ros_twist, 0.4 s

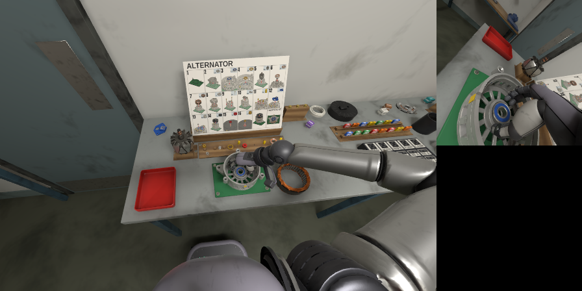R 390 -123 63, 1 1 -100, 49 87 1, 47, tips 12 9 104, 20 69 105, 5 69 105, -8 34 55. Base. Head -6 54. Camera 123 -9 616, 58 -6 -81, -10 -100 0

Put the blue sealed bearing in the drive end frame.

twist: {linear: {x: 0.000, y: 0.000, z: 0.026}, angular: {x: -0.03, y: 0.02, z: 0.00}}
gripper: {position: 0.022}
thumb: {thumb_x: 0.000, thumb_y: 0.034, thumb_z: 0.000}
index: {index_x: 0.000, index_y: -0.033, index_z: 0.000}
middle: {middle_x: 0.000, middle_y: -0.035, middle_z: 0.000}
ring: {ring_x: 0.000, ring_y: 0.000, ring_z: 0.000}
cmd_vel: {linear: {x: 0.000, y: 0.000}, angular: {z: 0.000}}
head: {pan: 0.00, tilt: 0.00}
